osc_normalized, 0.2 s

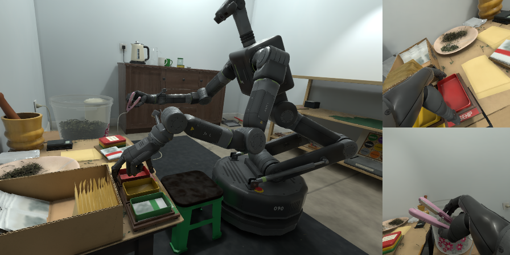R 752 -178 161, 44 79 -42, 78 -11 61, 36, tips 14 20 124, 23 72 125, 6 70 125, -10 41 61, -22 40 55. L 639 423 38, 8 -19 -98, -91 -41 0, 96, tips 15 12 123, 23 -106 124, 6 -106 125, -10 -40 66, -21 -39 59. Base. Camera 538 1031 379, -11 -95 -28, -99 9 8

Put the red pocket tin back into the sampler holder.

[0.000, 0.000, 0.000, 0.000, 0.000, 0.000, 0.57, 0.000, 0.000, 0.000, 0.000, 0.000, 0.000, 0.000, 0.000, 0.000, 0.000, 0.000, 0.000, 0.000, 0.000, 0.000, -0.003, -0.002, 0.008, 0.000, 0.000, 0.000, -1.00, 0.000, 0.000, 0.000, 0.000, 0.000, 0.000, 0.000, 0.000, 0.000, 0.000, 0.000, 0.000, 0.000, 0.000, 0.000, 0.000, 0.000, 0.000]
